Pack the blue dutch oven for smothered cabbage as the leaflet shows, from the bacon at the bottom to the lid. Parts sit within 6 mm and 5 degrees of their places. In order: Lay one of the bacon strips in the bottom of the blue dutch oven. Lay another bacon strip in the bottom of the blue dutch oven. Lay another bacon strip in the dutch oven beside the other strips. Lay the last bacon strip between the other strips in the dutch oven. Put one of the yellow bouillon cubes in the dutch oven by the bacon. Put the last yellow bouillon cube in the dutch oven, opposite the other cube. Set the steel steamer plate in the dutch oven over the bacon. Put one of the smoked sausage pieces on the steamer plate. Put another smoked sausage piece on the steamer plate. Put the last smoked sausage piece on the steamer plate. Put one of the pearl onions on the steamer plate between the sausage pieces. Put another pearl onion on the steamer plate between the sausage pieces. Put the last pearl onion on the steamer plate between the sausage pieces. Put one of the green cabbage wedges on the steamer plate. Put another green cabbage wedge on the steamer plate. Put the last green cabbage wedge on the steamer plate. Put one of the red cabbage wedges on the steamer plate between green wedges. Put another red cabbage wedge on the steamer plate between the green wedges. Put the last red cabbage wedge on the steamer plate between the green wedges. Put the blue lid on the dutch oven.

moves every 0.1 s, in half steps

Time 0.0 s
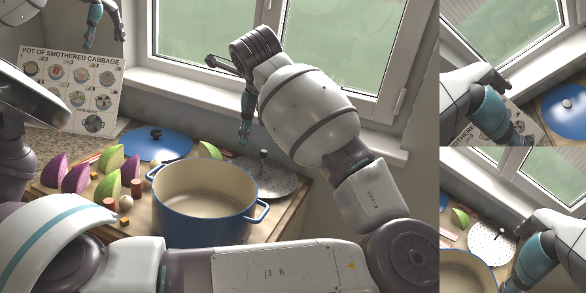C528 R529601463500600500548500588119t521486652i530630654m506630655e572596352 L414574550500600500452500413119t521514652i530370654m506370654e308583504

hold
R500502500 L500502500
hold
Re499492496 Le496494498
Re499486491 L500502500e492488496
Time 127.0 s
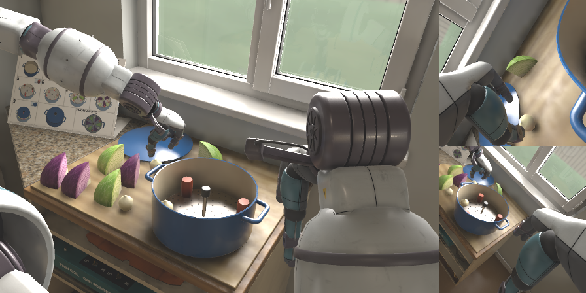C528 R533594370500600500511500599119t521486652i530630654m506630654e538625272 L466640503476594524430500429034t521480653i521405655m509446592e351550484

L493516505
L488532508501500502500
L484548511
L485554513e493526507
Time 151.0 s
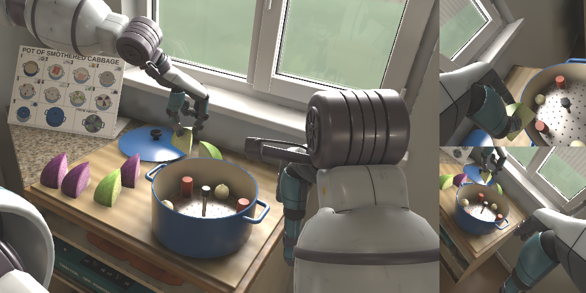C528 R533594370500600500511500599119t521486652i530630654m506630654e538625272 L489607469500600501407501464008t522462653i524422655m509445579e349538480

L580520447498562497500e567550512
L563532461498546497500e556546510
L541540474497530499500e540542509
L519526489e519528506
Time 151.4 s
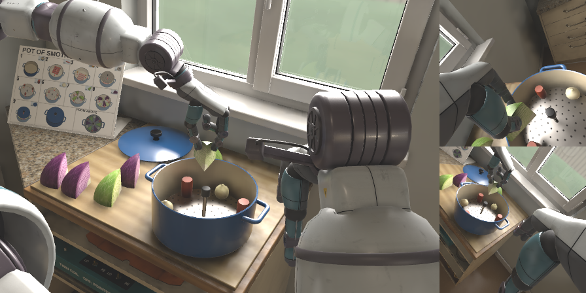C528 R534594370500600500511500599119t521486652i530630654m506630654e538625272 L500613462500600501400500493008t522462653i524422655m509445579e360547482

L505514494
L500500500499500498500
hold
hold
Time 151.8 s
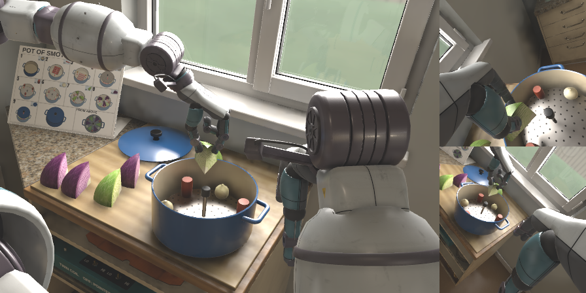C528 R533594370500600500511500599119t521486652i530630654m506630654e538625272 L500613462501600500400501493008t522462653i524422655m509445579e361549483

L500518500
L500538500502498499500
L498560501e508520504
L499570503e511524505
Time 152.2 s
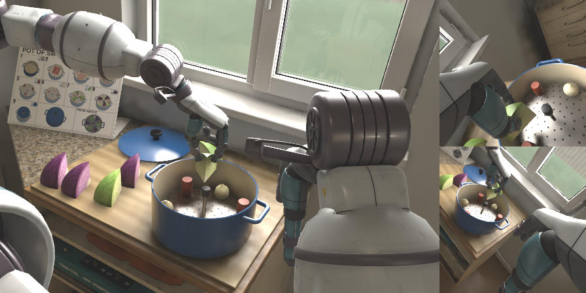C528 R533594370500600500511500599119t521486652i530630654m506630654e538626272 L500622462501600501400501492008t522462653i524422655m509445579e361551483

L500578500e512532506
L500578500
L500566500500500500500
L500556500
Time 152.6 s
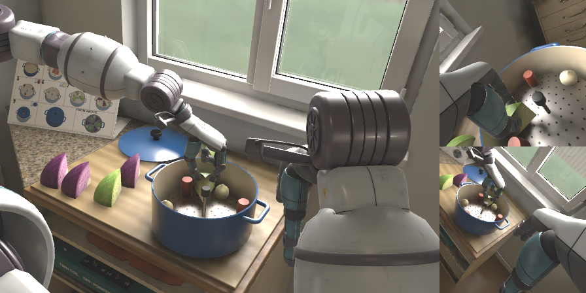C528 R533594370500600500511500599119t521486652i530630654m506630654e538626272 L500637462501600500400501492008t522462653i524422655m509445579e363558485

L500538500
L500526500t502489497i501511497m500499499
L500510500t501496499i501504499m500500499e502496499
Lt500501500i500499500m500501500e503492498
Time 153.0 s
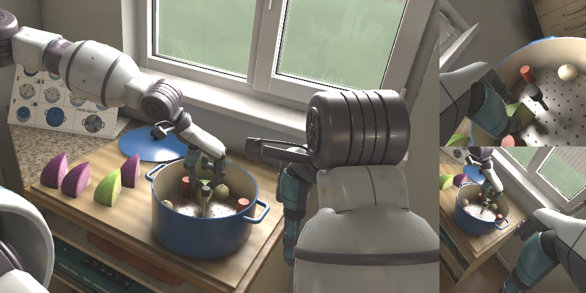C528 R533594370500600500511500599119t521486652i530630654m506630654e538626272 L500641462501600500400501492010t522463653i524422655m509445579e364561485

Lm500501501
Li500499500
Lt500501500
Lt500503500i500498500
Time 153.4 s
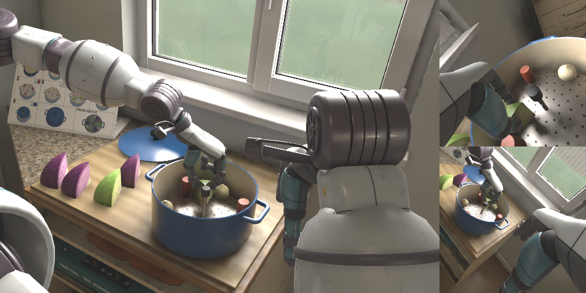C528 R533594370500600500511500599119t521486652i530630654m506630654e538625272 L500641462501600501400501492012t522465653i524420655m509445580e364561485

Lt500507500i499493500m500500504
Lt500507500i499493500m500500507
Lt500504500m500500507
Lm500500507
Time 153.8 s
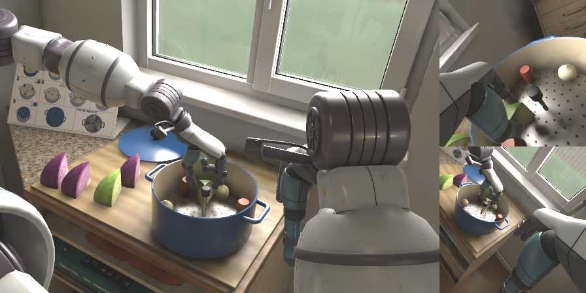C528 R533594370500600500511500599119t521486652i530630654m506630654e538625272 L500641462501600501400501492022t521471653i523412655m509446587e364561485

Lm500500506
Lm500501504
Lm500500503
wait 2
L498478501
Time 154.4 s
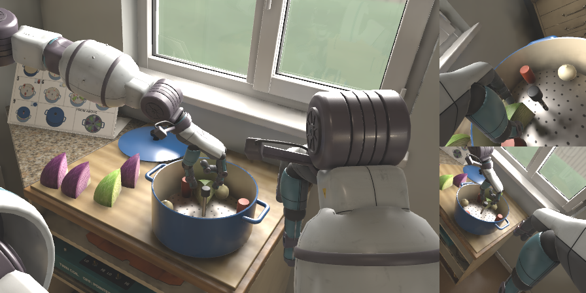C528 R533594370500600500511500599119t521486652i530630654m506630654e538625272 L500641462501600501400501492022t521472653i523412655m509446593e364561485

L499454503500498500500t500502501i499498500
L500424514500492500500t500503501
L500412532501484502500t500502500e489452491
L502416562501470502500i500499500e492448488
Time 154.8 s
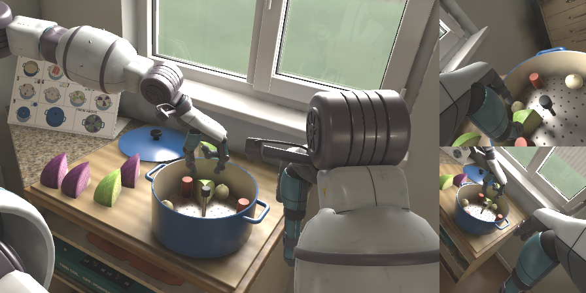C528 R533594370500600500511500599119t521486652i530630654m506630654e538626272 L500628465501600501401501487025t521474654i522411655m509446593e362555484

L501440587500458500500e495456489
L502476605500448500500e502472492
L502502615500444500500e513486494
L503522617501442502500e525496495
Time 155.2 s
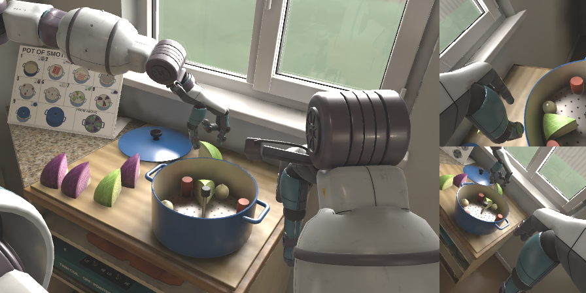C528 R533594370500600500511500599119t521486652i530630654m506630654e538626272 L500621485500600500411500455026t521474653i522410655m509446593e362548482

L503532617501442502500e533502494
L505536613503442501500e538512496
L502544613503444501500e545518495
L503548610503446501500e550524495
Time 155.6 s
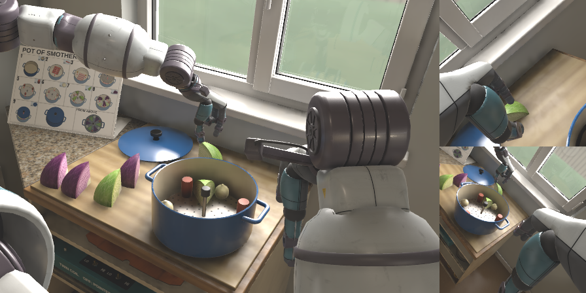C528 R533594370500600500511500599119t521486652i530630654m506630654e538625272 L501628508500600499435499424026t521474653i522410655m509446593e369551482

L503548603503450501500e549526493
L502542581503460501500e549524493
L502528559504470499500e540518494
L502514530504484499500e519510496
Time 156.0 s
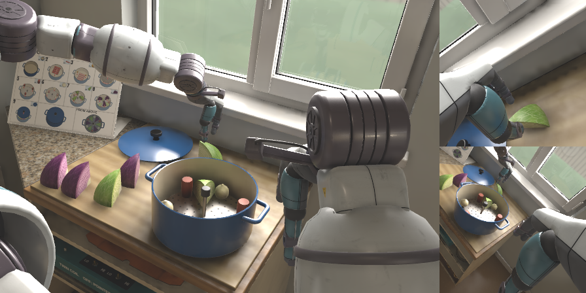C528 R533594370500600500511500599119t521486652i530630654m506630654e538625272 L501635525500600499460499408026t521474653i522410655m509446593e378556480

Le509504499
hold
hold
hold
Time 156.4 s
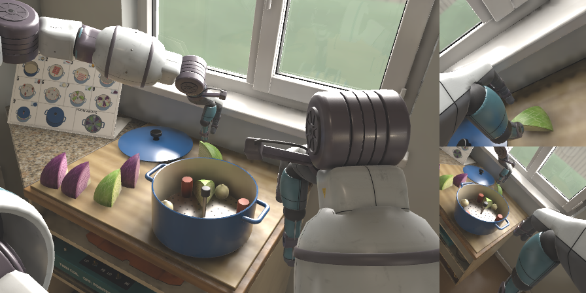C528 R533594370500600500511500599119t521486652i530630654m506630654e538625272 L501636527500600501462501407026t521474653i522410655m509446593e379556480

L501522497501500502500
L501542497
L501554497
L500548500
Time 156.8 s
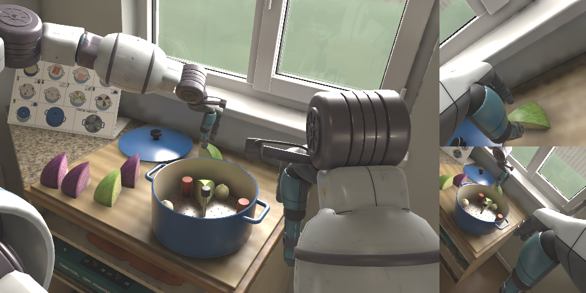C528 R533594370500600500511500599119t521486652i530630654m506630654e538626272 L501643526499600501462501407026t521474653i522410655m509446593e380560481

L500538500
L499528498
L500512500500500500500
hold
